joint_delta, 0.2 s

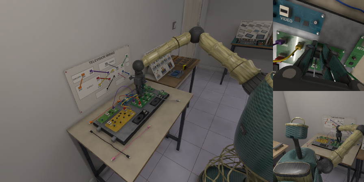R joints 127 47 40 95 115 70 57, 782 -374 75, -2 1 -100, -43 -90 0, 18. Torso joints 518. Base. Camera 584 549 718, 20 -81 -55, -98 -20 -7

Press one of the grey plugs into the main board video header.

R500500499500497498501497 B500500500
